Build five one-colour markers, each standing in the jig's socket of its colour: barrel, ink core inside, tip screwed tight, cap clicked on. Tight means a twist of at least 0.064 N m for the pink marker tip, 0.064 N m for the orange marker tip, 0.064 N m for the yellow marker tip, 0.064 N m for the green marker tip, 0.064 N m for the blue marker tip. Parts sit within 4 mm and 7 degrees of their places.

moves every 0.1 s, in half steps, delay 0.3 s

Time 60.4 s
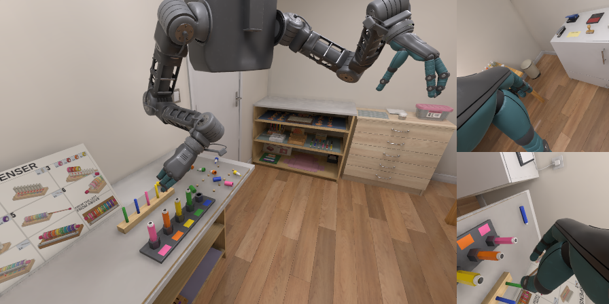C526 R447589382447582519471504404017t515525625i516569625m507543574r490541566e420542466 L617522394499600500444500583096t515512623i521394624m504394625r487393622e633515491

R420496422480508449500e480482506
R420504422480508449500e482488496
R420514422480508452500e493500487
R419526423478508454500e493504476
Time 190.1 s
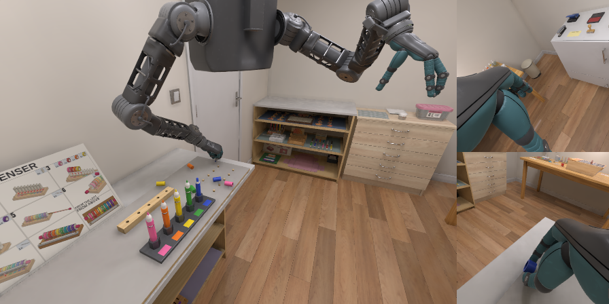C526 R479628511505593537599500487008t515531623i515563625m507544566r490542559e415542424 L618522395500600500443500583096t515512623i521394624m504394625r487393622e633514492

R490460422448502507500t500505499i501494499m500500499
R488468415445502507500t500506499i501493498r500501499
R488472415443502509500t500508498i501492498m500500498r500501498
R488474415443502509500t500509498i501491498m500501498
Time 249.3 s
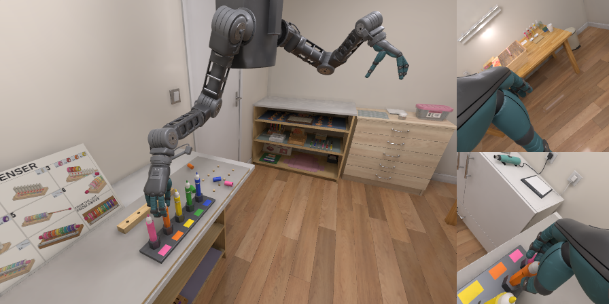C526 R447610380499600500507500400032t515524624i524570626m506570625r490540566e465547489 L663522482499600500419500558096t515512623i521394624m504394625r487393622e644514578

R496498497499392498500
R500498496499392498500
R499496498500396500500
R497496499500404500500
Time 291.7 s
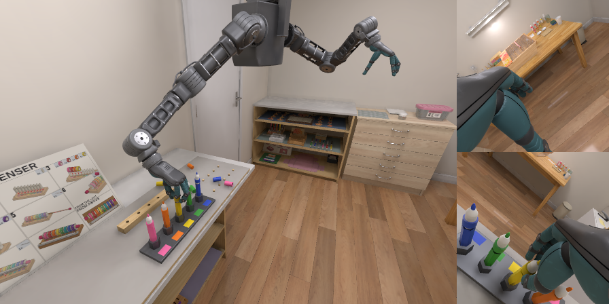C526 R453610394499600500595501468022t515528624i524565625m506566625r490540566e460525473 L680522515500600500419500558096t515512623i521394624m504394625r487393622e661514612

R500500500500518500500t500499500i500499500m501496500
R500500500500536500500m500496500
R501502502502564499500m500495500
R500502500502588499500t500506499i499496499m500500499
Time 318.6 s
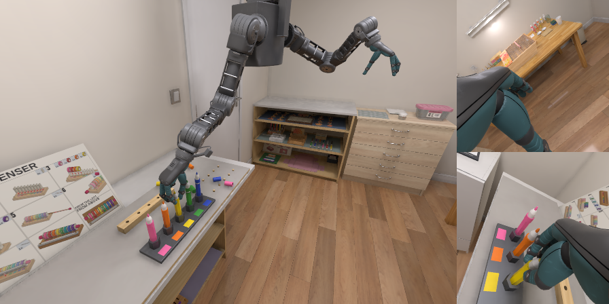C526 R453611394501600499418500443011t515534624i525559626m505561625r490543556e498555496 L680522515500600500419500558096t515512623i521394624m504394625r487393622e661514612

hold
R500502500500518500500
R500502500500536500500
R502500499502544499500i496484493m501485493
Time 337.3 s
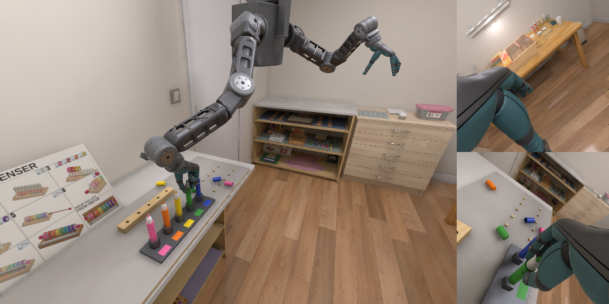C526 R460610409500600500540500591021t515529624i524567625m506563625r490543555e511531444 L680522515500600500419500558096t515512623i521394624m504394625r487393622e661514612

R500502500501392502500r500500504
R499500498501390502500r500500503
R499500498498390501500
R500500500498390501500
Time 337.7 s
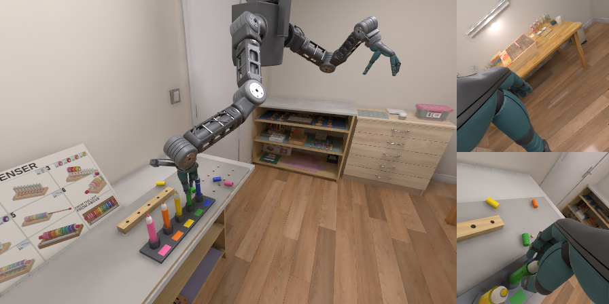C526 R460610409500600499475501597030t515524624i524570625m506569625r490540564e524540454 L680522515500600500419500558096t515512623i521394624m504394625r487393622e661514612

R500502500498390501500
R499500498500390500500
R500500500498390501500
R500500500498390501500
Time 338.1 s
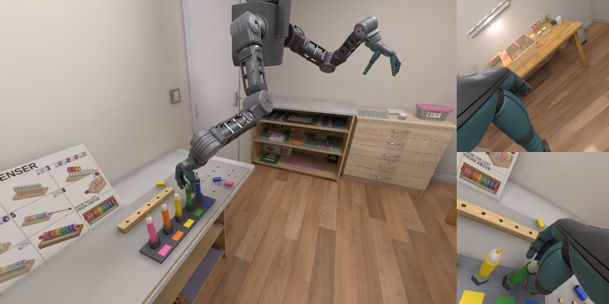C526 R460610408500600500414500552030t515524624i524569625m506569625r490540566e532551475 L680522515500600500419500558096t515512623i521394624m504394625r487393622e661514612

R498502501498390501500
R497500499498390501500e416514604
R497500499498390501500
R497500499497390499500
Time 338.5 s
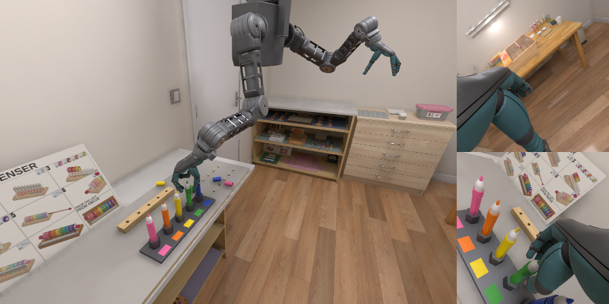C526 R460610408500600500403500476030t515524624i524569625m506569625r490540566e526557497 L680522515500600500419500558096t515512623i521394624m504394625r487393622e661514612

R497500499499392498500
R497500499499394498500
R497500499499394498500
R497498499498394496500e355434493
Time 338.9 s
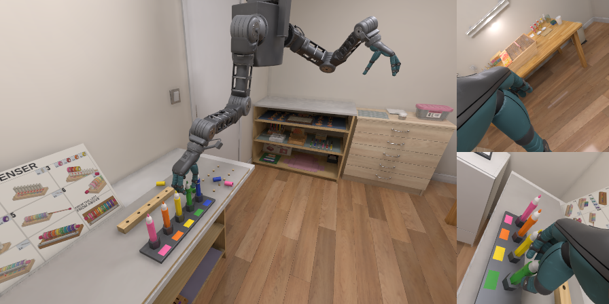C526 R461610408499600500448500415030t515524624i524569625m506569625r490540566e501555515 L680522515499600500419500558096t515512623i521394624m504394625r487393622e661514612

R496498500499394498500
R497498499499392498500e410448441
R496498497499390498500
R498498496499390498500
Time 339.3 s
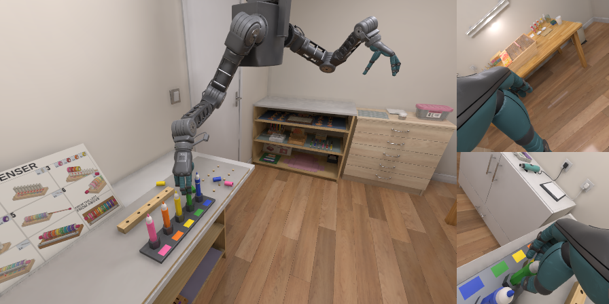C526 R461610408499600500520500402030t515524624i524569625m506569625r490540566e473543515 L680522515499600500419500558096t515512623i521394624m504394625r487393622e661514612

R498496496499394498500
R499498498500402500500
R499498498500412500500
R499498498500422500500
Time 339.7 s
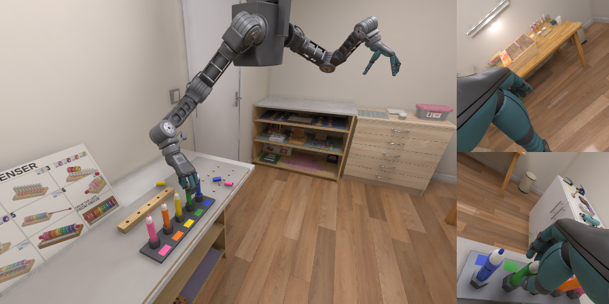C526 R460611408499600500583501444030t515524624i524569625m506569625r490540566e462535498 L680522515499600500419500558096t515512623i521394624m504394625r487393622e661514612

R499498498500444500500
R499498498500472500500
hold
hold
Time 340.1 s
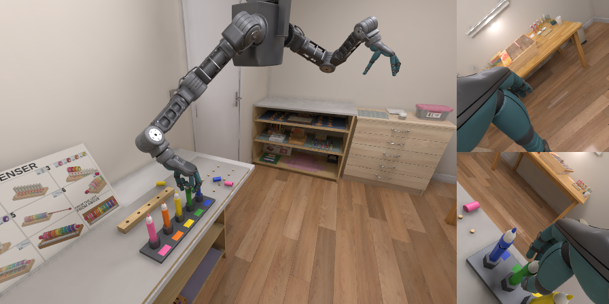C526 R460610408500600500600500500030t515524624i524569625m506569625r490540566e460530482 L680522515500600500419500558096t515512623i521394624m504394625r487393622e661514612

R500500500
R500500500500502500500t500505500i500496500m501496500
R498500501500504500500
R498500501500506500500t500505500i500496500m500496500
R500500500500506500500t500505500i500496500m500496500
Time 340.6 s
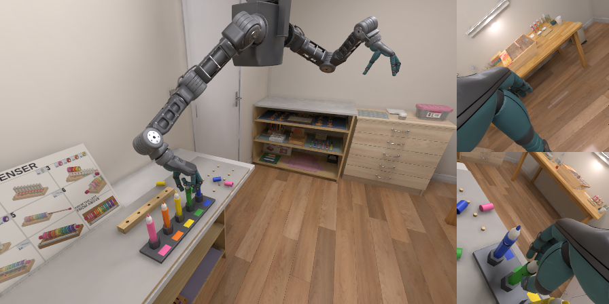C526 R460610408500600500600500507030t515524624i524569625m506569625r490540566e460530481 L680522515500600500419500558096t515512623i521394624m504394625r487393622e661514612

R500500500500506500500i500496500m500496500
R500500500500506500500t500504500i500496500m500496500
R500500500500516500500t500499500i500498500m500495500
R500500500502532499500t501504499m500499500
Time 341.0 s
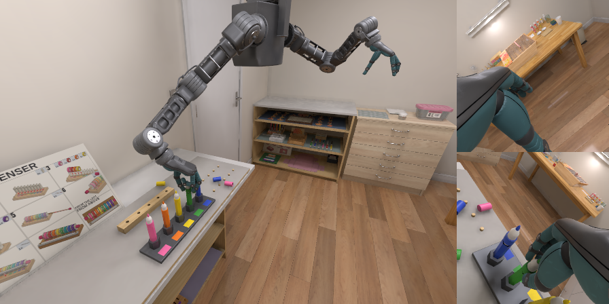C526 R460610408500600500600500503018t515531624i524564625m506564625r490540566e460530482 L680522515500600500419500558096t515512623i521394624m504394625r487393622e661514612

R500502500502558499500t501510497i499497499m500498499r500500498
R500502500500586500500t501513496m500498498r500500497
R503502501500606500500i499496499m499497498
R501500502500612500500t502512497i499495498m499496498r500500497
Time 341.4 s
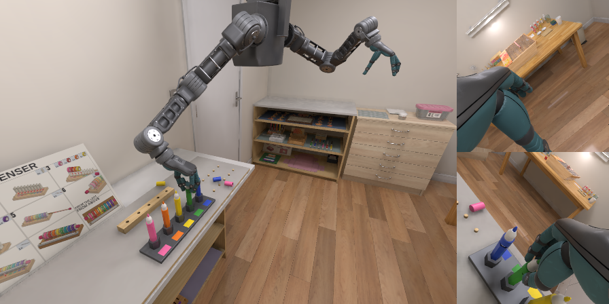C526 R460610408500600500599500487016t515530625i524562625m507562626r490540566e460532488 L680522515500600500419500558096t515512623i521394624m504394625r487393622e661514612

R501500497500612500500t502512497i499493498m500494498r500500497
R501500497500610500500m500494498e554536581
R501500497499608498500t502512496r500501497
R502500499499606498500t503513496e601556541
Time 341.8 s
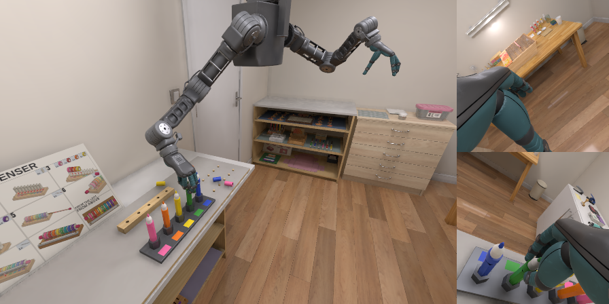C526 R460610408499600501565501424014t514533624i524563625m506562625r490540562e465539509 L680522515500600500419500558096t515512623i521394624m504394625r487393622e661514612

R499500498500602500500m500495498r500501497
R502500499502600499500e612550498
R500500500503598501500e576532488
R500502500503598501500r500501498e545520479
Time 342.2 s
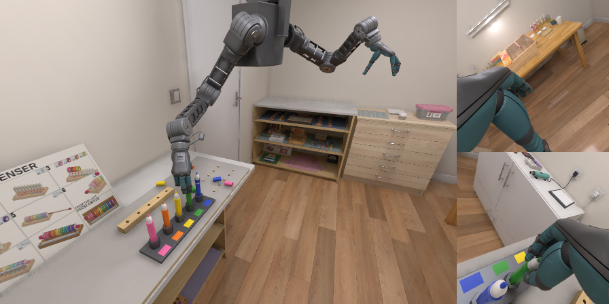C526 R460610408501600500495500400014t514533624i524562625m506561625r490541559e484549518 L680522515500600500419500558096t515512623i521394624m504394625r487393622e661514612

R501502497501600502500e531514463
R499500498501604502500e550518441
R497500499503610501500
R502500499503614501500
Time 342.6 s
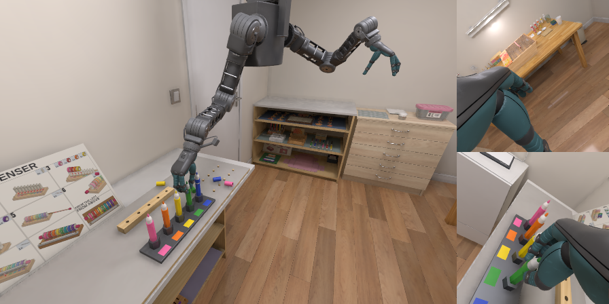C526 R460610408501600500432501426014t515533624i524562625m506561625r490542556e496554514 L680522515500600500419500558096t515512623i521394624m504394625r487393622e661514612

R502500499504614500500e570504385
R501500502504614500500
R498500501504614498500
R503500501504614498500
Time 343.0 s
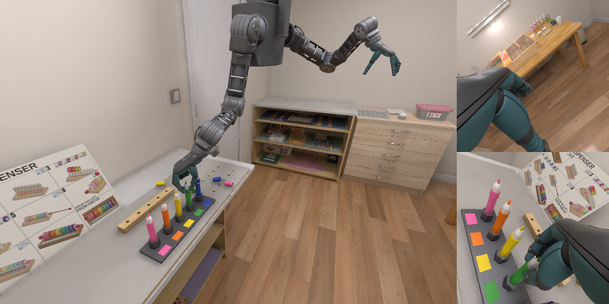C526 R460610408500600499400500495014t515533624i524562625m506561625r490543556e511557496 L680522515500600500419500558096t515512623i521394624m504394625r487393622e661514612

R502500499504614498500
R503500501504614498500
R501500502502614499500
R501500502502614499500
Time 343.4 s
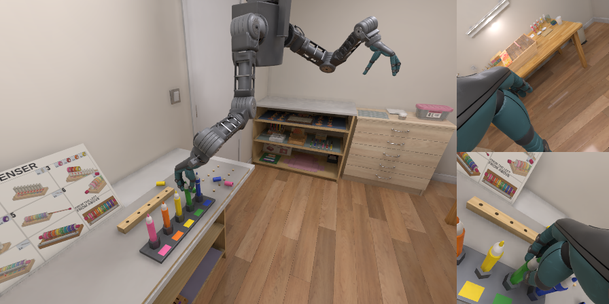C526 R460610409500600499427501568014t515533624i524562625m506561625r490543556e517551471 L680522515500600500419500558096t515512623i521394624m504394625r487393622e661514612

R500500500502612499500e470428408
R500500500502612499500e468420413
R504500500502612499500
R503500501502584499500
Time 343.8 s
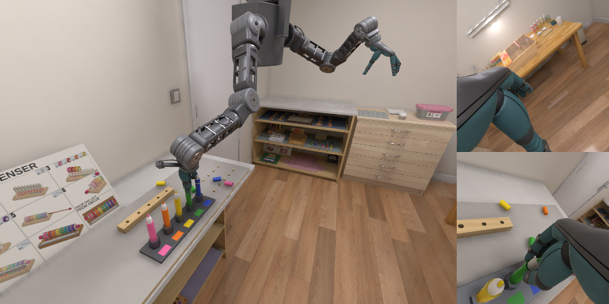C526 R460610409500600499498501600014t515533624i524562625m506561625r490543556e512538451 L680522515500600500419500558096t515512623i521394624m504394625r487393622e661514612

R501500502502542499500
hold
hold
hold
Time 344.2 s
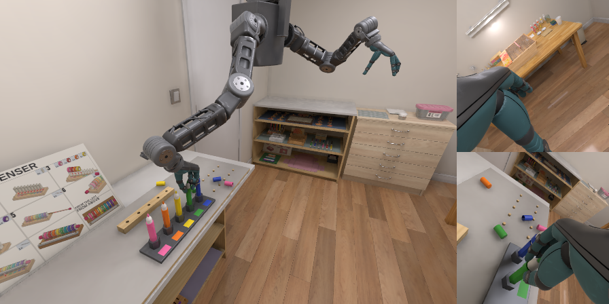C526 R460610409500600500560500580014t515533624i524562625m506561625r490543556e506529443 L680522515499600500419500558096t515512623i521394624m504394625r487393622e661514612

hold
R498500501500490500500t501509497i499495498m500497498
R498500501500480500500t500503500i500499500m500499500
R500500500500464500500t500499500i500501500m500501500
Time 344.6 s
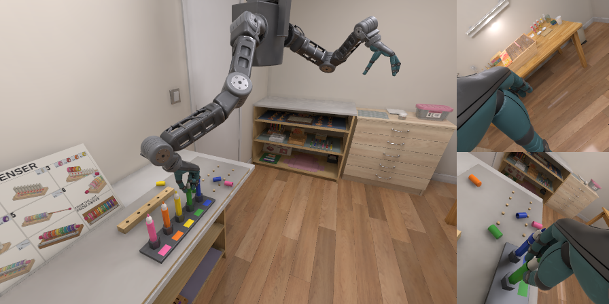C526 R461610408500600500562500579014t515533624i524562625m506561625r490543556e506529443 L680522515500600500419500558096t515512623i521394624m504394625r487393622e661514612

R500500500500448500500t500497500i500503500m500503500e533506500
R501502502498428501500t500494500i500505500m500505500r500500501
R500500500498414501500t500492500i500506500m500508500r500498505e562526519
R499502503499400503500t500494500m500505500r500499505
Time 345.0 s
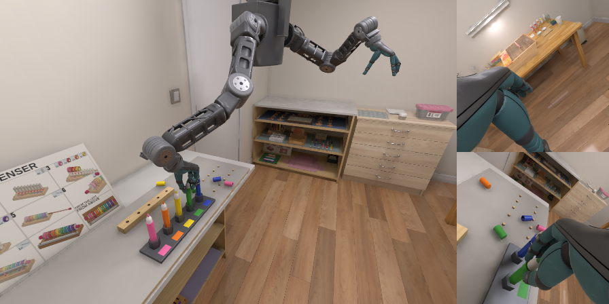C526 R460610409500600500546500589017t515531625i524563626m506562625r490543556e509531444 L680522515500600500419500558096t515512623i521394624m504394625r487393622e661514612

R499500498499392503500t500497500r500499505
R502502499501386502500r500499505
R500500500500386500500r500499505
R499500498500386500500
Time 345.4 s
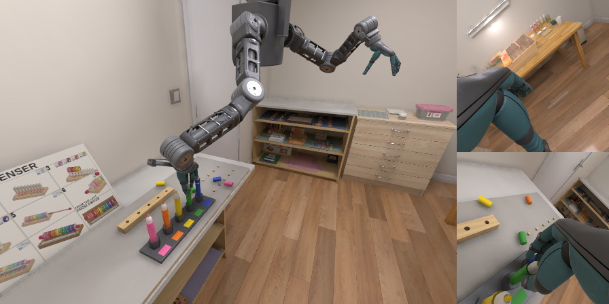C526 R460610409500600499485501599030t515524624i524569625m506570625r490541560e523538452 L680522515500600500419500558096t515512623i521394624m504394625r487393622e661514612

R497500499498386501500e523554618
R500500500498386501500
R500502500498386501500
R499500498498386501500
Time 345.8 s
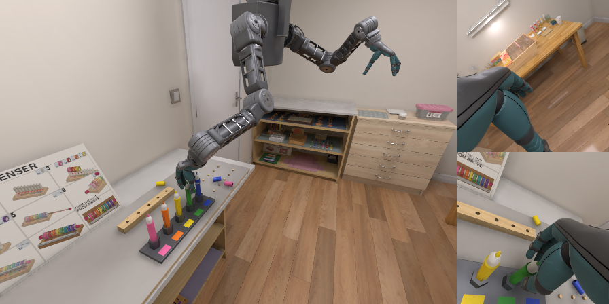C526 R460610408500600500418500557031t515524625i524570625m506570625r490540565e532550472 L680522515500600500419500558096t515512623i521394624m504394625r487393622e661514612

R497500499498386501500e444524615
R498500501498386501500
R498500501497386499500
R497500499497388499500
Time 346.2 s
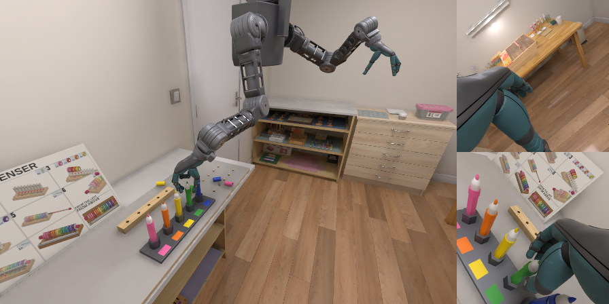C526 R460610408500600500402500480031t515524625i524570625m506570625r490540566e527557496 L680522515500600500419500558096t515512623i521394624m504394625r487393622e661514612

R496498497497390499500e344474572
R497500499499402498500e334456552
R496500502499414498500
R498500501499422498500
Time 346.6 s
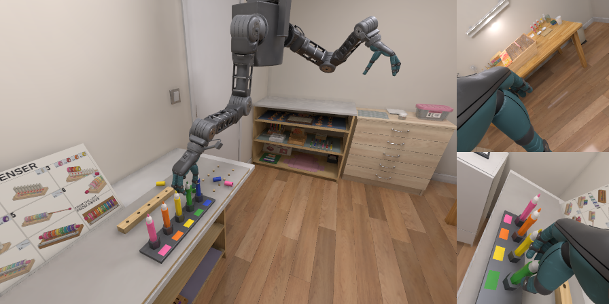C526 R460611408499600500446500416031t515524625i524570625m506570625r490540566e502555514 L680522515499600500419500558096t515512623i521394624m504394625r487393622e661514612

R497500499499426498500
R496498497499442498500
R496498497501470497500
hold
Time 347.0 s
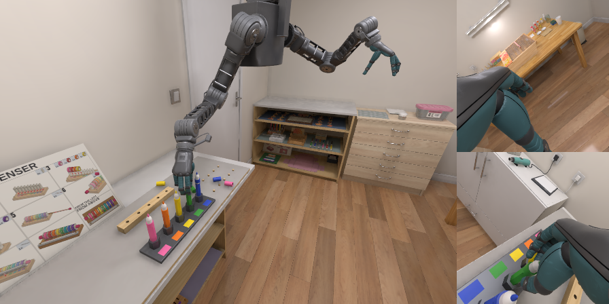C526 R461611408499600500505500400031t515524625i524570625m506570625r490540566e476545518 L680522515499600500419500558096t515512623i521394624m504394625r487393622e661514612

hold
hold
hold
hold
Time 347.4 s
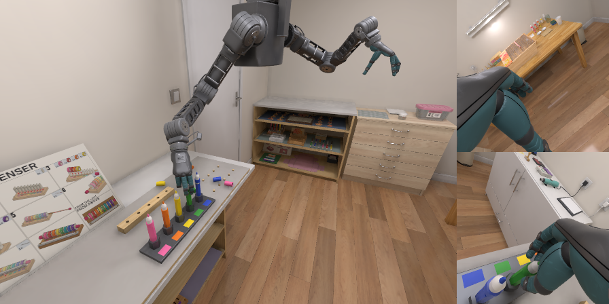C526 R460610408500600500524500403031t515524625i524570625m506570625r490540566e471542516 L680522515500600500419500558096t515512623i521394624m504394625r487393622e661514612

R499500498
hold
hold
hold
R500500500500502500500t500506500i499495500m500496501
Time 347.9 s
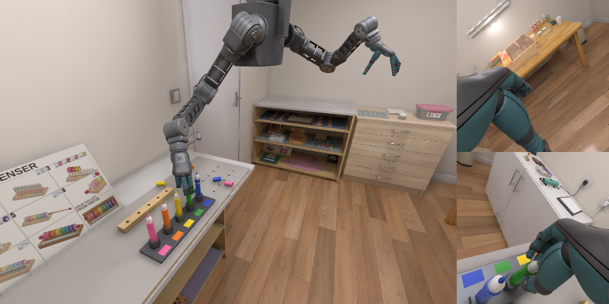C526 R460610408500600500524500403031t515524625i524570625m506570625r490540566e471542515 L680522515500600500419500558096t515512623i521394624m504394625r487393622e661514612

R500500500500504500500
R500500500500506500500i500495500m500495500
R498500501500506500500t500505500i500495500m500494500
R498500501500506500500t500504500i500495500m500494500
R500500500500508500500t500505500i500495500m500495500
R499500498500524500500t500502499i500499499m500499499
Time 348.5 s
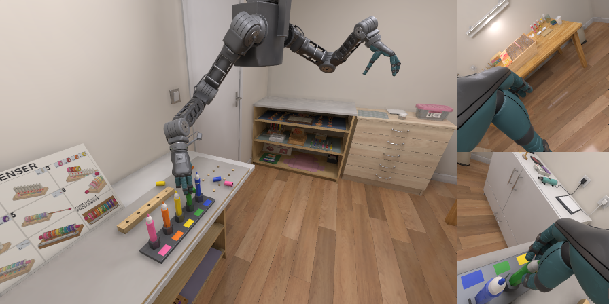C526 R460610408500600500521500402020t515529625i524564625m506565625r490540566e472542516 L680522515500600500419500558096t515512623i521394624m504394625r487393622e661514612

R500500500500544500500t501513496i499495498m500495497r500500499e554530512
R500502500500566500500t503524491i498490496m499490495r500500497
R500502500500582500500t504530487i498486495m499486493e598546502
R500500500502592499500r500500497e577534494
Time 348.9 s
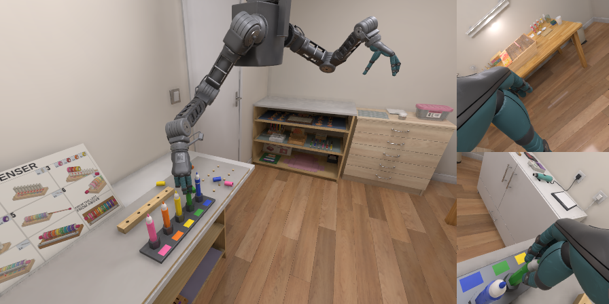C526 R460610408500600500509500400016t515531625i524561625m506561626r490540566e477545517 L680522515500600500419500558096t515512623i521394624m504394625r487393622e661514612

R500500500502596499500i497486495m500486494r500500497e549522486
R497500499501598502500t504527489e529514473
R497500499501602502500r500501497e546520452
R500500500501606502500
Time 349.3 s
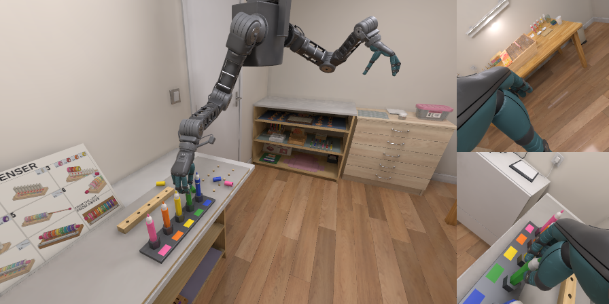C526 R460611408501600500453501412012t515534624i525561625m506561625r490540562e492553517 L680522515500600500419500558096t515512623i521394624m504394625r487393622e661514612

R502500499502608499500r500501497e583520410
R500500500503608501500
R498500501503608501500
R500500500502606499500r500501498
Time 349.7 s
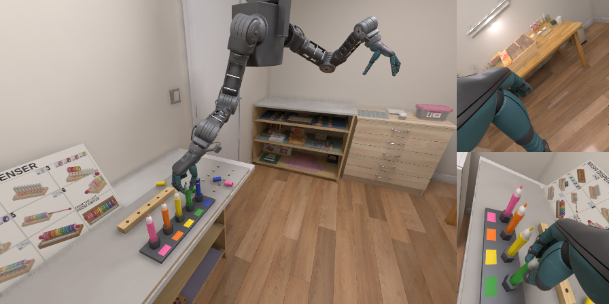C526 R460611408501600499406500465012t515533624i523561625m506561625r490541559e505557504 L680522515500600500419500558096t515512623i521394624m504394625r487393622e661514612

R500500500502606499500
R500500500504608498500
R502500499504608498500
R502500499502606499500
